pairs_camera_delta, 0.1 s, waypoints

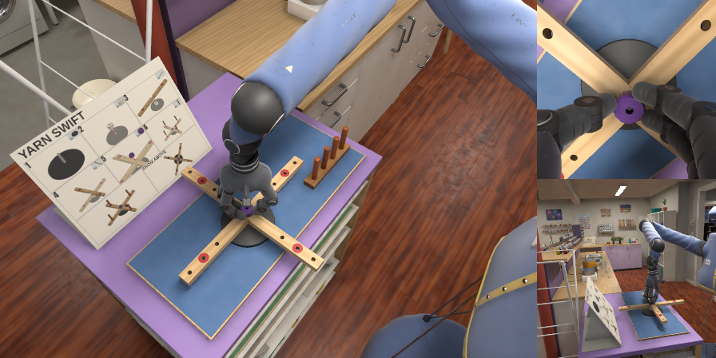R -49 72 954, 0 59 81, -100 0 0, 20, tips 0 -22 176, 15 15 176, -15 26 178. Camera 908, 0 -59 -81

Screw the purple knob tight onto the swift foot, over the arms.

position x=-1 y=-2 z=+3 rotation rx=+0.3 ry=-0.2 rz=+0.4 grip=+14 thumb thumb_x=+0 thumb_y=-9 thumb_z=+0 index index_x=+0 index_y=+10 index_z=+1 middle middle_x=+0 middle_y=+7 middle_z=+0
